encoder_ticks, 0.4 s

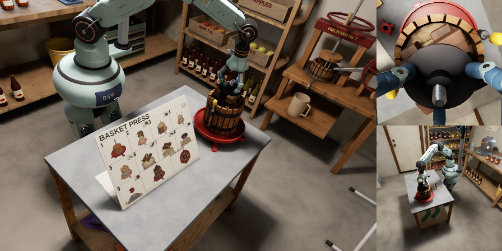R joints -32 44 67 -3 66 3, 529 333 1026, 0 0 -100, 87 50 0, 72, tips 0 -42 146, 39 23 146, -39 23 146. Torso joints 314. Base. Camera 960 -598 1634, -41 63 -66, 75 65 15
1682,2547,2805,2019,2794,2083,72,0,-42,146,39,23,146,-39,23,146,314,0,0,2048

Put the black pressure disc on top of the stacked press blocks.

1683,2548,2804,2019,2794,2082,41,0,-25,142,19,10,141,-19,10,141,314,0,0,2048
